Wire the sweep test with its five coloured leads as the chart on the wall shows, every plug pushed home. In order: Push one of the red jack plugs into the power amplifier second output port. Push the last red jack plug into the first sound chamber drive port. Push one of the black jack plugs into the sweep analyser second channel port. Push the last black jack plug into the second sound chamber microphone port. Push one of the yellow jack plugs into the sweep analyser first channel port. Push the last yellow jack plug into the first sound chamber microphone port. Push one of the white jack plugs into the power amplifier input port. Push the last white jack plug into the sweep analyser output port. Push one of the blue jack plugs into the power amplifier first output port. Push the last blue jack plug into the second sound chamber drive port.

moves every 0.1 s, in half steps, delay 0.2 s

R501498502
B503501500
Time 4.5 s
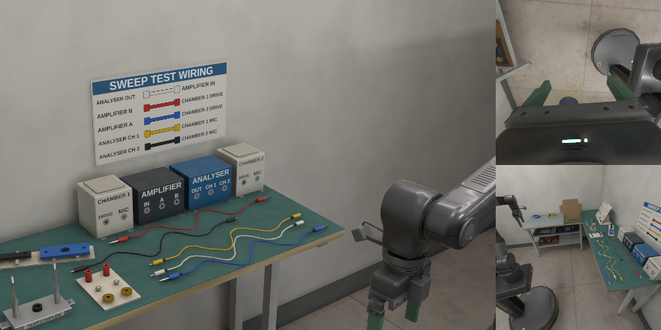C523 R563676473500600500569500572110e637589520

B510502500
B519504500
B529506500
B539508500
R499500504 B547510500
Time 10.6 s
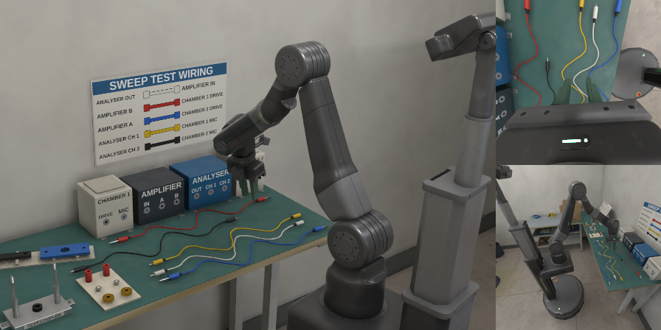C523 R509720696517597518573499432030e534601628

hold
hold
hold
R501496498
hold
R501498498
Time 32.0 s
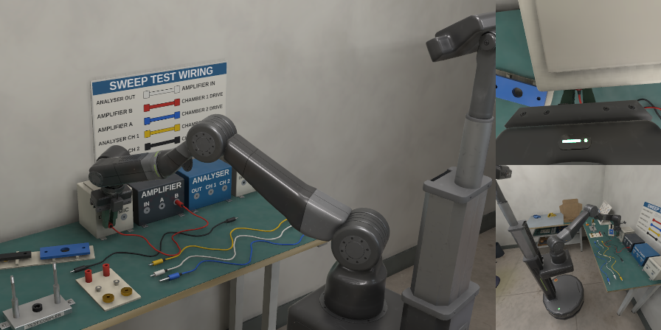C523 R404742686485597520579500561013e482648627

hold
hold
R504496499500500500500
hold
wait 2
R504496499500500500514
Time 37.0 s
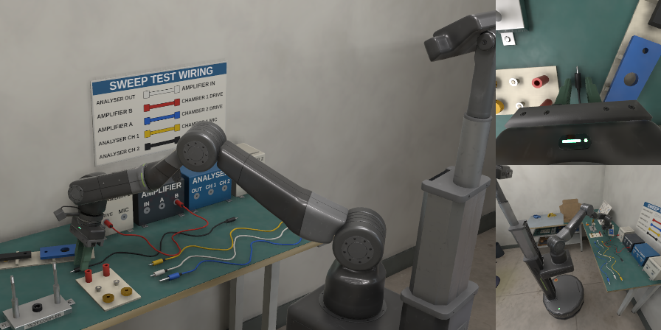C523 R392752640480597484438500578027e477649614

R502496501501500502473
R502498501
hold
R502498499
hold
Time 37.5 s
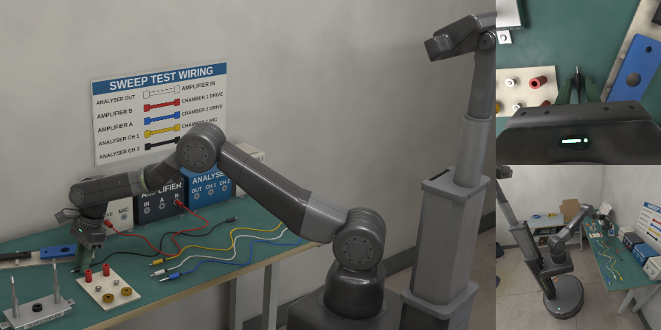C523 R392753640480597484438500578027e477649614

hold
R504494501
R507476504500502500500
R516452512500508500500
R527432526500516500500
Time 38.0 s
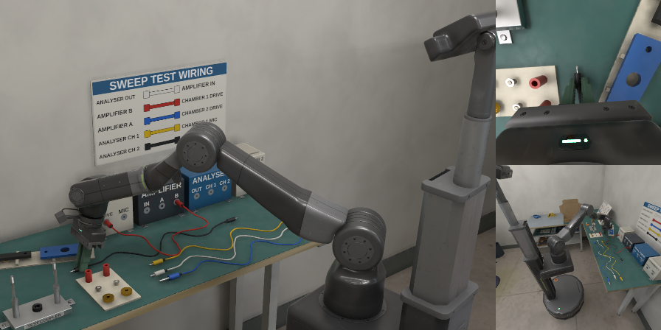C523 R392752641480597484438500578012e477649614

R541422539500526500500
R557432553500530500500
R568452563500530500500
R575472571500530500500
R579486572500532500500
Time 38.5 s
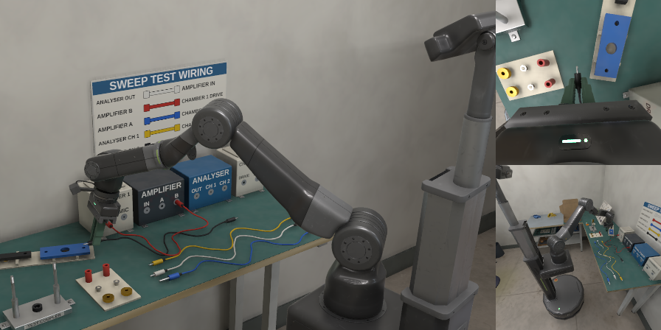C523 R403735651477597488455500589012e486634616

R580494574500532500500
R580498574500530500500
R580500576500530500500
R582500576500532500500
R580498574500532500500
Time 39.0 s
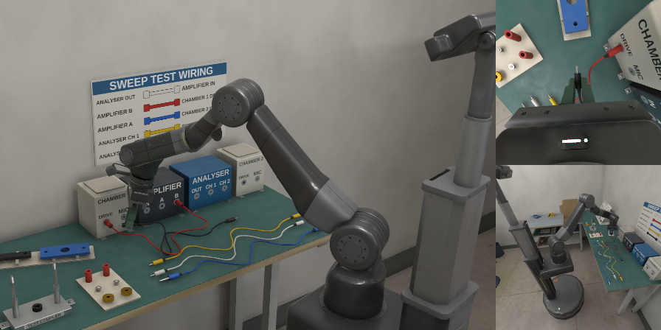C523 R423733671474596495482500598012e498624624

R580500574500530500500
R580500574500530500500
R580500574500532500500
R580500574502532499500
R580500574502530499500
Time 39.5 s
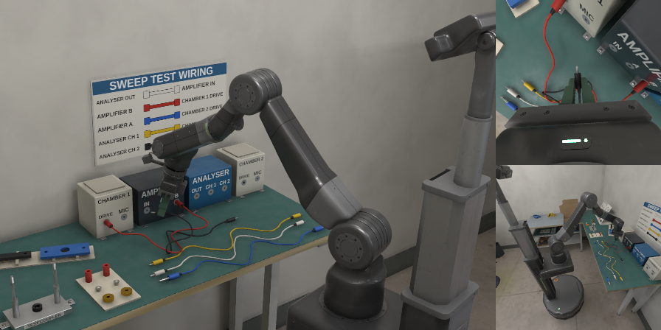C523 R445733691473596503512501599012e508619634

R580500574500530500500
R580500574500532500500
R580500574500532500500
R580500574502530499500
R580500574502530499500
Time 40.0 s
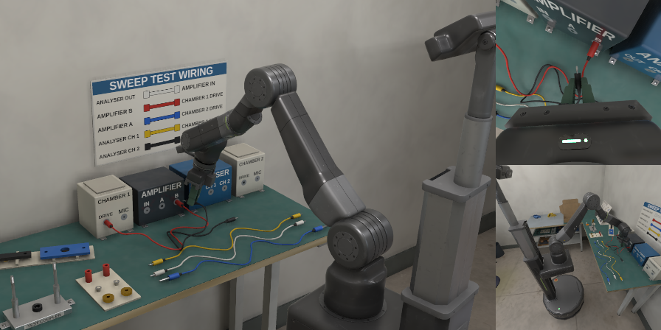C523 R466734712475596511541501591012e517618643

R580500574500532500500
R580500574500532500500
R578502575502530499500
R567512575502530499500
R552524573500530500500
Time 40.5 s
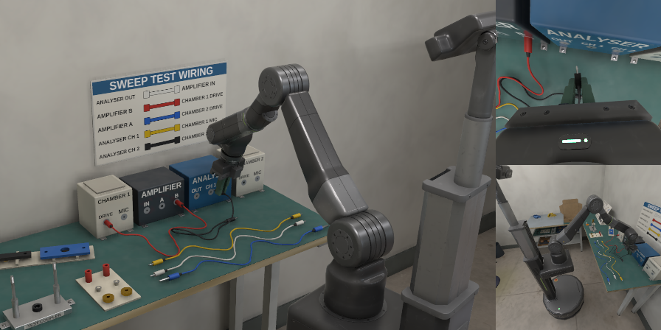C523 R488734733479596517565501576012e526620653

R524534558500522500500
R499532537502514499500
R491518515
R496504501
hold
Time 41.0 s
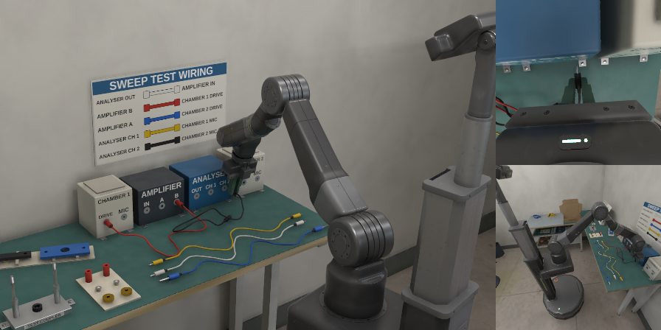C523 R496742748483596521579500561012e528630664

hold
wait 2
R499498496
hold
R499498496
hold
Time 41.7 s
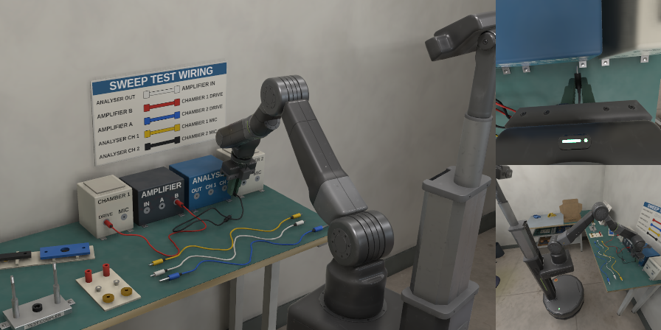C523 R495742748483596522579500561012e528630664

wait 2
R499498502
R495498505
R492498508
R490498511
R487498514
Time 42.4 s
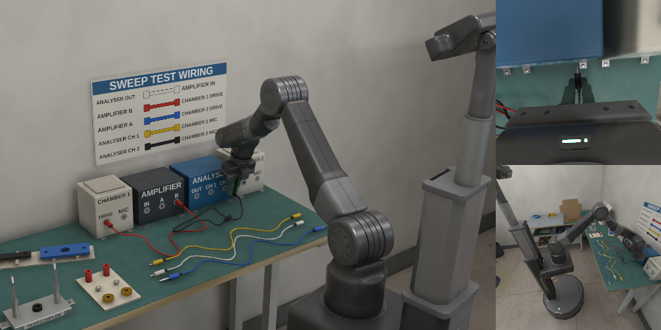C523 R495742749483596522579500561012e527631664

R486498516
R484496519
R485496521
R486498518
hold
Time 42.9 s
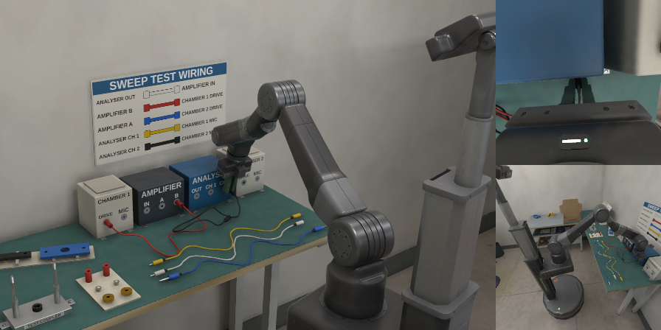C523 R492742752484596521579500561012e526635667

R492498510
R497498505
R500498500
R503498497
hold
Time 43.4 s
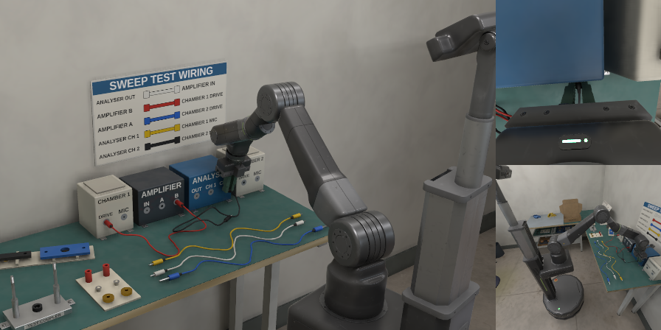C523 R492742753484597520579500561012e526635667

R501496496
hold
hold
R501496498500500500516
hold
hold
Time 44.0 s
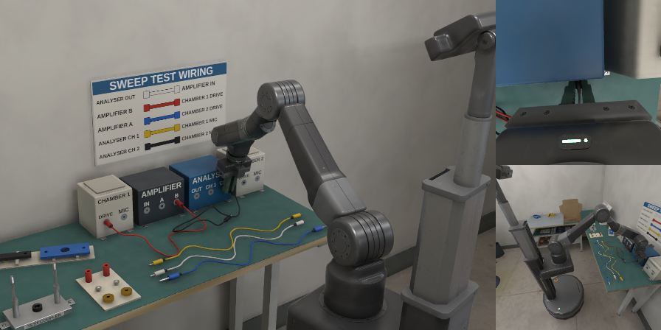C523 R492742753483596522579500561012e526634666

hold
hold
hold
R502488493
R505470488500502500500
R507460486500510500500
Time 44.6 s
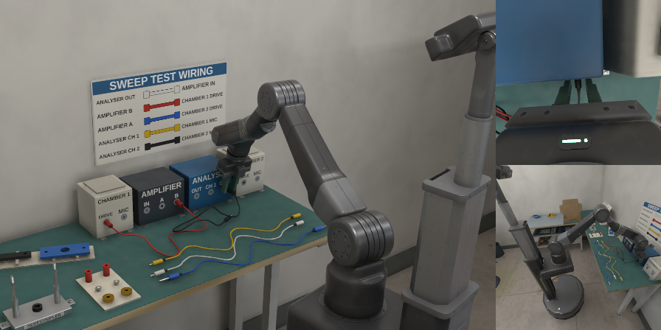C523 R492742753483596522579500561028e526634666

R506464484500522500500
R505472480500532500500
R504478476500536500500
R505482472500536500500
R504486468500536500500
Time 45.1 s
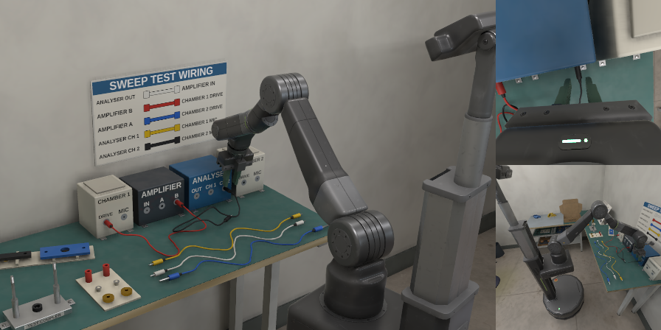C523 R493734749487596524588500548028e527628661

R502490467500536500500
R502494467500536500500
R502496467500536500500
R502500467499538498500
R500502467499536498500
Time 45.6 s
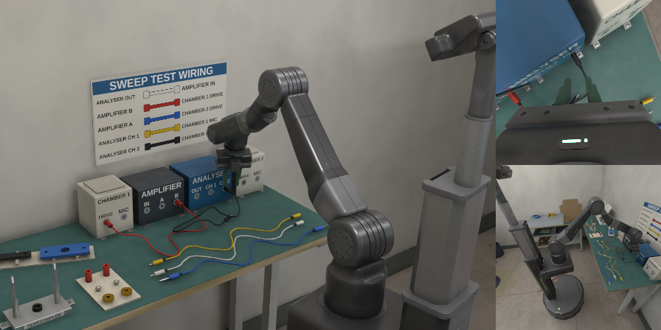C523 R494731741495596527599500516028e526622655

R500502467500536500500
R502504467500536500500
R502506467500536500500
R502508467498536501500
R502510468498536501500
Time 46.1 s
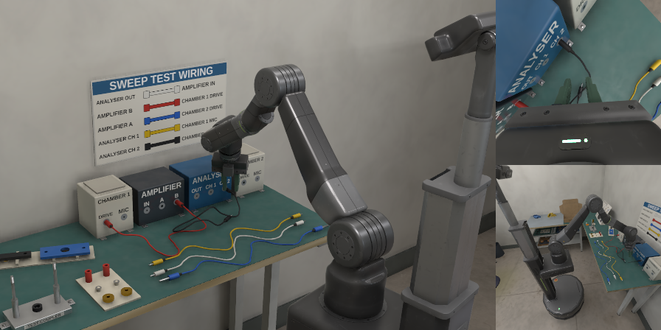C523 R494732733505596527598500482028e523620651

R500512469500536500500
R501516471500536500500
R501518473500536500500
R502520475500536500500
R502522477500536500500
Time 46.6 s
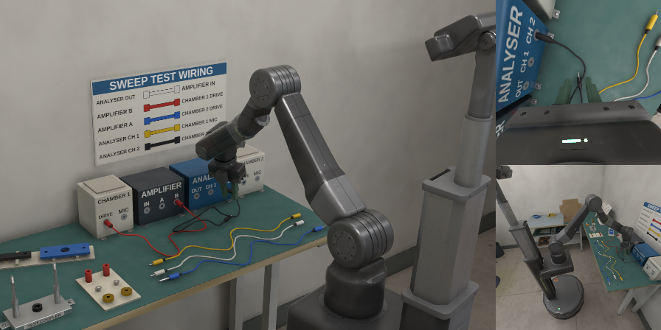C523 R494735725514596523586500450028e520620649

R501524481501536502500
R500522484501530502500
R501516487500522500500
R502510491500512500500
hold
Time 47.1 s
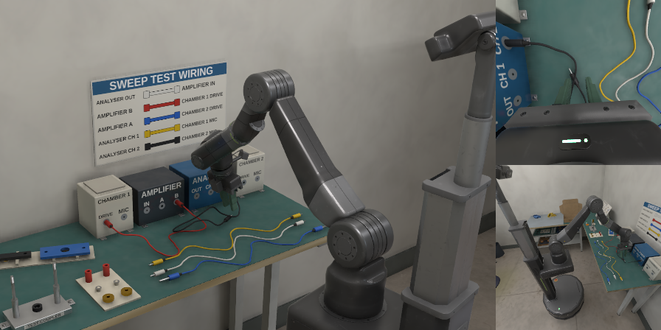C523 R494742719520597517566500425028e516623649

hold
R501498498500500500500
hold
R502500491500498500500
R507504478500494500500
R507508471500490500500
R500514475500484500500
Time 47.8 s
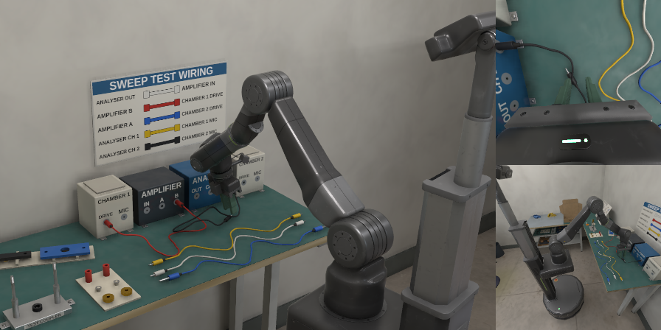C523 R495743718520597516562500421028e516624649

R492520484500476500500
R485526491500470500500
R484522502500466500500
R485512514500466500500
R489508520500470500500
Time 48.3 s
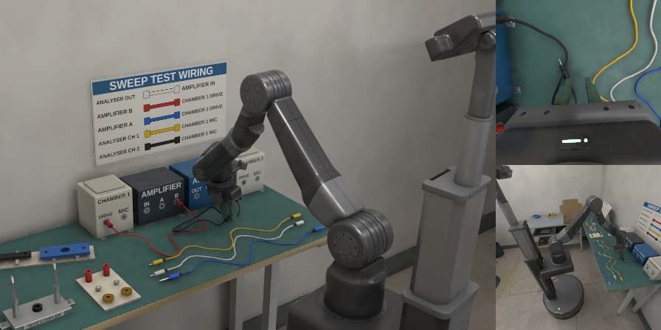C523 R493748713517597519575500434028e514624647

R497512519500476500500
R503514520501484502500
R510508522501492502500
R511504518500496500500
hold
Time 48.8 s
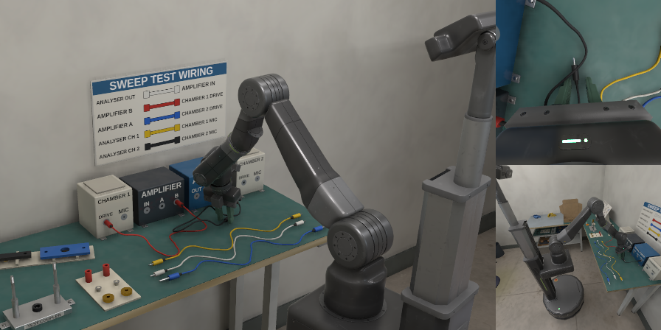C523 R491752717512597523589500455028e514627650

hold
R502498499
hold
R502498499500500500472
hold
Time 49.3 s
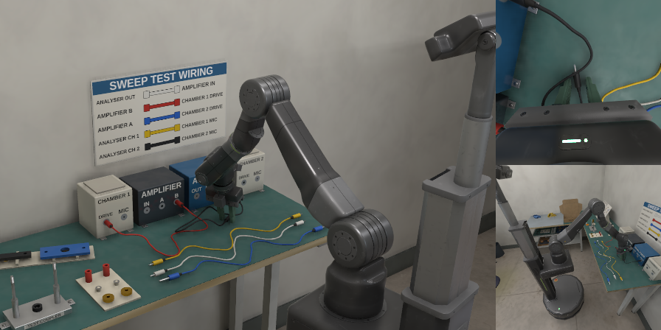C523 R492753720512597523590500456028e514628652

hold
R499500498
R499500498
hold
hold
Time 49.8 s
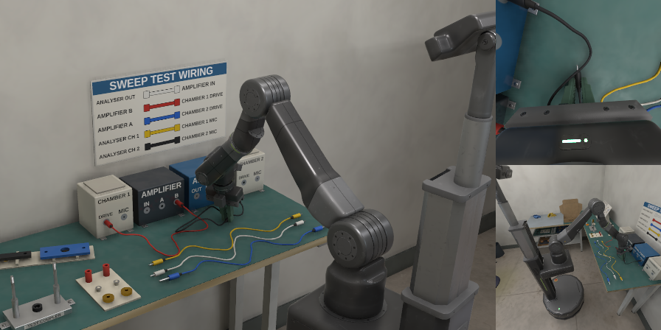C523 R493753720512597523590500456011e514628652

hold
R499500488
R494498470
R499486459
R516462459
R527440476501494502500
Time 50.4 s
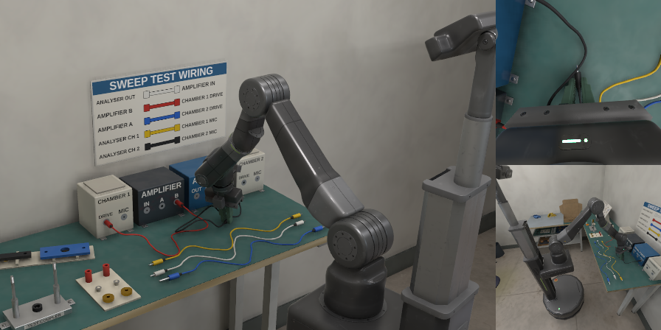C523 R492753716512597523590500456011e514627651

R525428502500480500500
R526432528500470500500
R532448550500466500500
R539466562500464500500
R543480567502464499500
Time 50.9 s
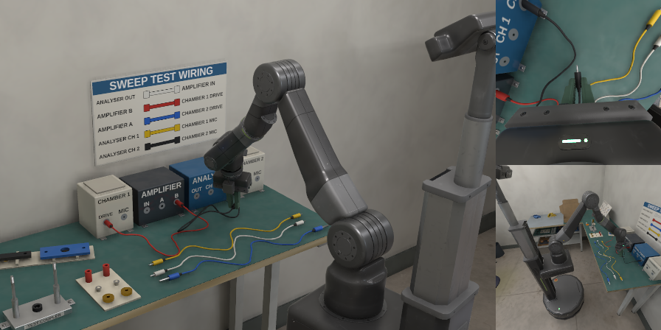C523 R498737716507597525596500471011e522615644

R545490569502464499500
R545496569502464499500
R543500569502464499500
R543500569502464499500
R545502569502464499500
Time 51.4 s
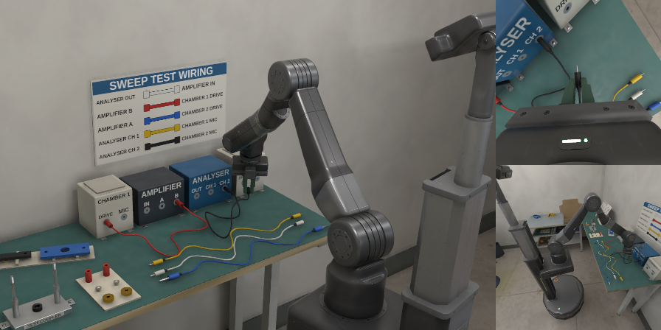C523 R510733735498596527600500505011e532616652

R543500569502464499500
R543502567500464500500
R541502568500464500500
R534510567502466499500
R522522567502466499500
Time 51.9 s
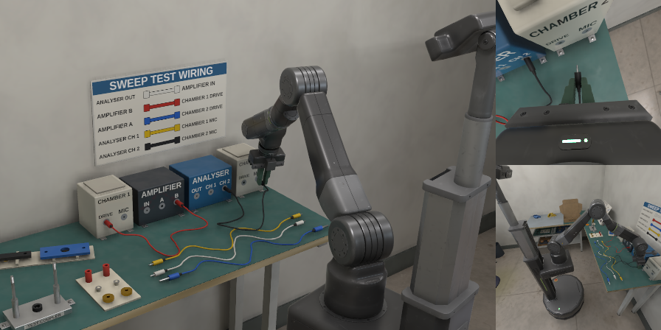C523 R521734755490596525593500538011e540623664

R508532554502470499500
R495532536502480499500
R490520517502490499500
R495508503
R499500498
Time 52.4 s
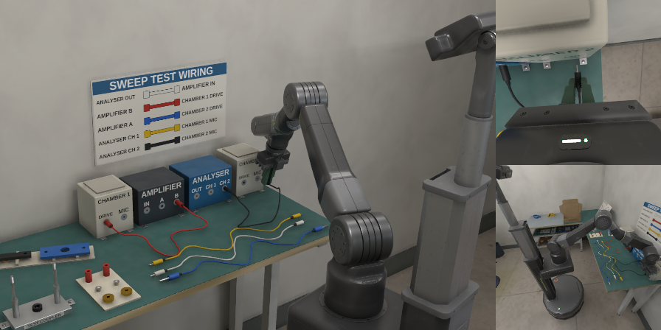C523 R524742769484596522580500560011e543637676

R501498498501500502500
hold
R499496498500500500500
hold
R499498498
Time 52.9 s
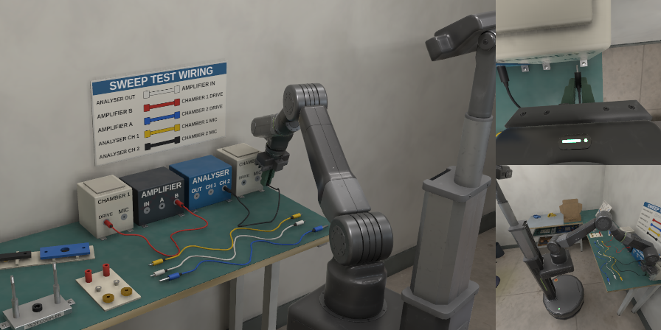C523 R524742769483596522580500561011e543638677

hold
hold
R499498498
R497498503502500501500
R496498507
R494496508
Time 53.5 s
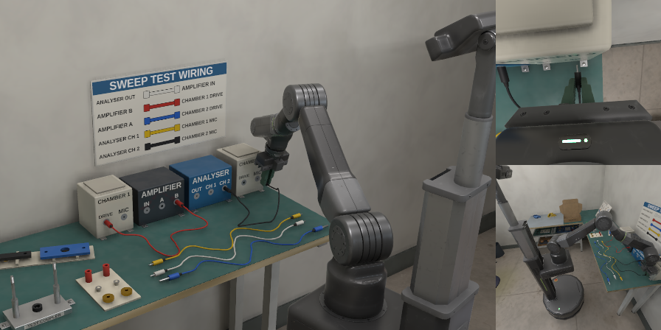C523 R524742770483596522580500561011e543639677

R493496506
R493496506
R493498506
R492498510
R492498510
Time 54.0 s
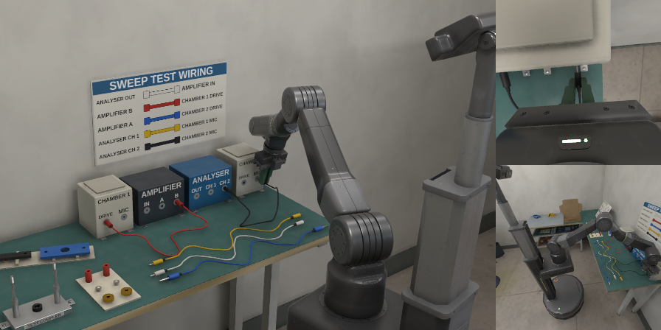C523 R522742772483596522579500561011e542640678

R492498510
R492498510
R489498513
R488498516
R488498518
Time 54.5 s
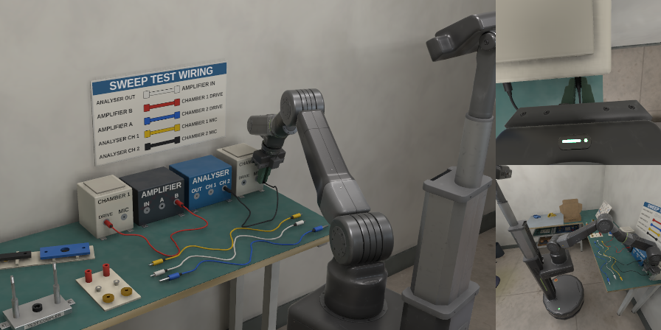C523 R521742774483596521579500561011e541643679

R499498498500500500500
R500500500504500501500
hold
R500498500502500501500
hold
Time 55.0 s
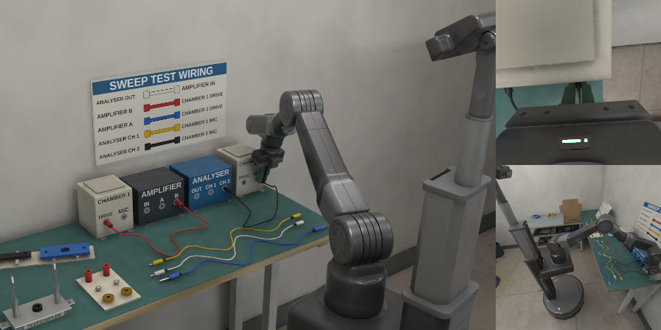C523 R520742774484596521579500561011e541644679

hold
R499498502502500501500
R497498505
R496498507504500501500
R493500512
R490500515
R488500518
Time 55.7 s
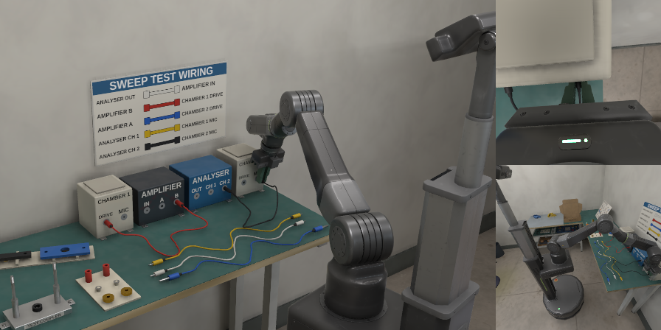C523 R520742774483596521579500561011e541644679

hold
R493500512
R496500507
R499500502
R500500500
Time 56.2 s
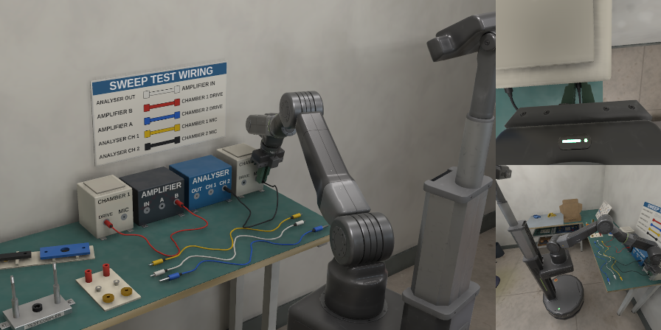C523 R520742774484596521579500561011e541645680

hold
R500498500
hold
hold
R501498498500500500500
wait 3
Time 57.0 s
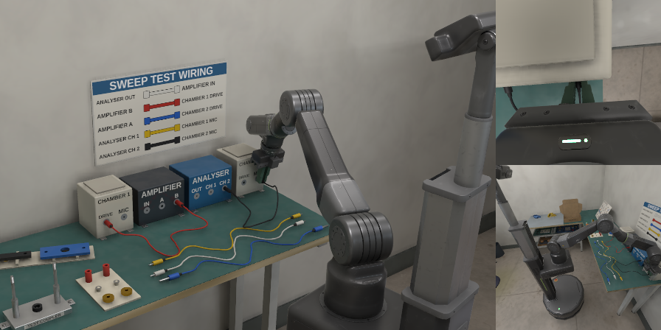C523 R520742774483596522579500561011e541643679

hold
hold
hold
hold
R501498498500500500516
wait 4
R499496496
R499492496
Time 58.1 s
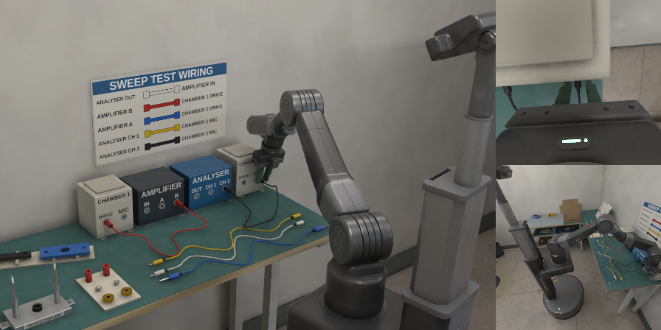C523 R521742774483596521579500561027e541643679

R503476495502502501500
R508458492502508501500
R511450487502518499500
R511454480500530500500
R515464471500536500500
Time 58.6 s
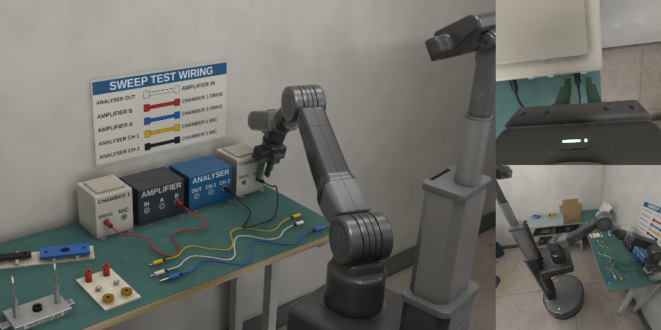C523 R522736773484596523582500557027e542640677

R519470464500536500500
R522478459500536500500
R526486456498536499500
R525492454498536499500
R525494454500536500500
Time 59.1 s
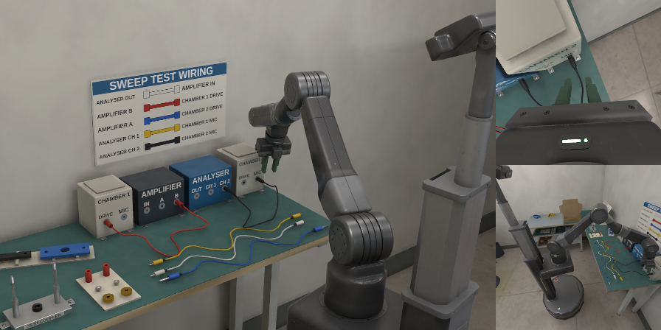C523 R527728765492596527596500528027e543628669

R525496454500536500500
R525498454500536500500
R525502452500538500500
R525502452500538500500
R525502454498536501500
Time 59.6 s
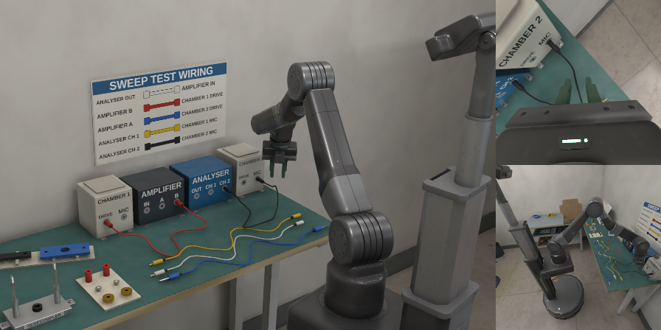C523 R534728753501596528600500494027e544620662

R525504454498536501500
R525506454499536498500
R525510454499536498500
R524514457498536501500
R524518458499538502500
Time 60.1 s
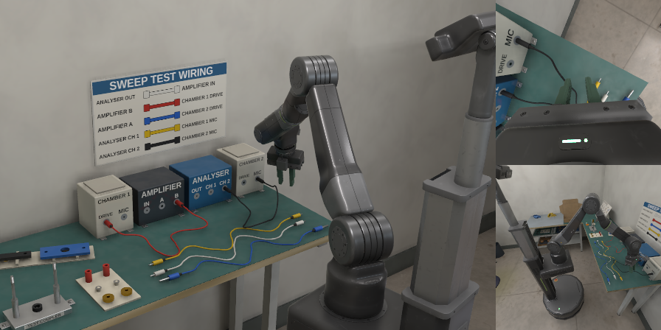C523 R541729741511596525592500460027e545614657

R523524461500538500500
R519530464500536500500
R513536472500534500500
R511538479500532500500
R508534483500526500500
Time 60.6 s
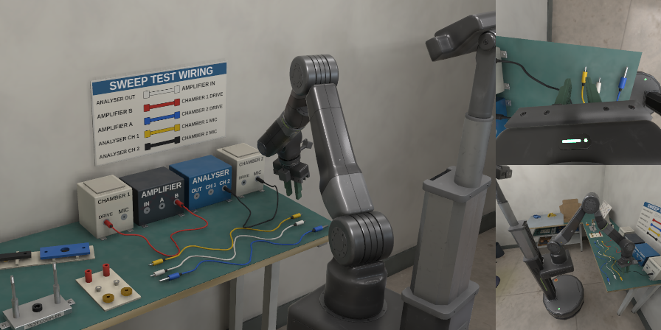C523 R546736731518597519573500431027e545614656

R505524488500518500500
R502510493500510500500
R501502496
hold
hold
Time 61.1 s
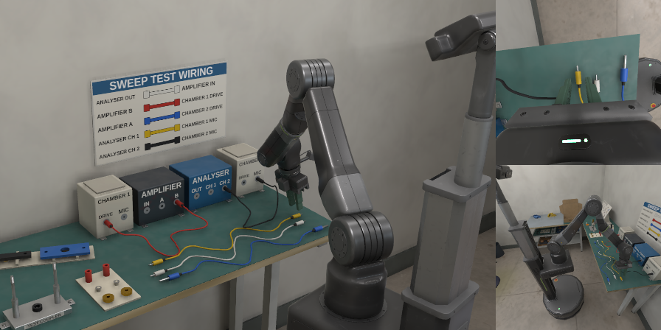C523 R548743728521597515559500419027e543617659

R501510498
R501524498500498500500
R499534498
R499534498
R499528498
R501520498
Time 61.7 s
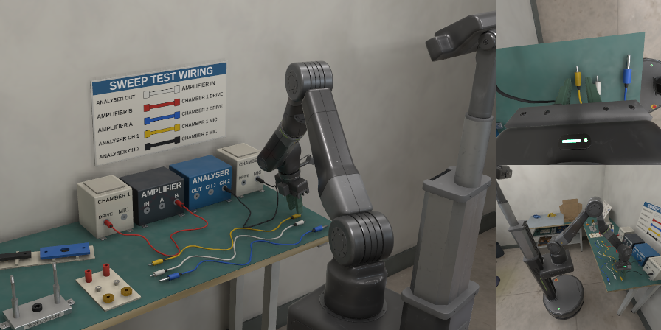C523 R548748728521597515560500420027e542620662

hold
R499502498
hold
R499498498500500500473
hold
hold
